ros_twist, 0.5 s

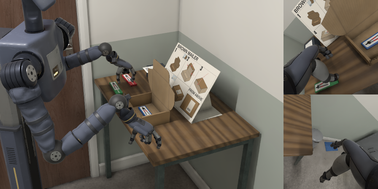R 506 -78 129, 0 0 -100, 100 0 0, 96, tips 15 -12 123, 24 105 124, 6 106 125, -10 40 66, -21 39 59. L 307 496 116, 0 -1 -100, -86 -51 0, 59, tips 15 -10 124, 24 -84 126, 6 -84 126, -10 -40 66, -21 -39 60. Base. Camera 724 -1424 1140, -15 86 -49, 99 17 0

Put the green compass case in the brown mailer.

right_twist: {linear: {x: 0.000, y: 0.000, z: 0.000}, angular: {x: 0.00, y: 0.00, z: 0.00}}
right_gripper: {position: 0.096}
right_thumb: {thumb_x: 0.000, thumb_y: 0.000, thumb_z: 0.000}
right_index: {index_x: 0.000, index_y: 0.000, index_z: 0.000}
right_middle: {middle_x: 0.000, middle_y: 0.000, middle_z: 0.000}
right_ring: {ring_x: 0.000, ring_y: 0.000, ring_z: 0.000}
right_little: {little_x: 0.000, little_y: 0.000, little_z: 0.000}
left_twist: {linear: {x: -0.138, y: 0.164, z: -0.045}, angular: {x: 0.02, y: 0.00, z: -0.07}}
left_gripper: {position: 0.059}
left_thumb: {thumb_x: 0.000, thumb_y: 0.000, thumb_z: 0.000}
left_index: {index_x: 0.000, index_y: 0.000, index_z: 0.000}
left_middle: {middle_x: 0.000, middle_y: 0.000, middle_z: 0.000}
left_ring: {ring_x: 0.000, ring_y: 0.000, ring_z: 0.000}
left_little: {little_x: 0.000, little_y: 0.000, little_z: 0.000}
cmd_vel: {linear: {x: 0.000, y: 0.000}, angular: {z: 0.000}}
